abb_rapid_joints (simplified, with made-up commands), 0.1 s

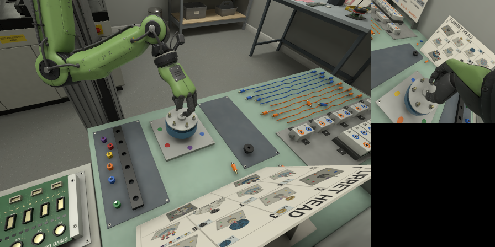R joints -6 29 126 -95 53, 414 -325 979, 0 0 -100, 73 -69 0, 27, tips 16 25 124, 25 67 125, 7 68 125, -10 43 57. Torso joints 830. Base. Camera 457 -740 1365, -5 67 -74, 99 13 5
MoveAbsJ [-5.7,28.9,126.1,-95.1,53.0], v10, fine, tool0;
g_MoveTo 27.3;
Set_thumb [16.2,25.0,124.3];
Set_index [24.6,66.9,125.5];
Set_middle [6.5,67.7,125.1];
Set_ring [-9.9,42.6,57.1];
Set_torso [830.0];
Set_base [0.0,0.0,0.0];

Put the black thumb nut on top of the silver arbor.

MoveAbsJ [-4.4,29.1,127.5,-98.3,53.8], v150, fine, tool0;
g_MoveTo 27.6;
Set_thumb [15.3,25.2,124.4];
Set_index [23.6,68.0,125.5];
Set_middle [6.5,68.1,125.1];
Set_ring [-9.9,41.6,62.1];
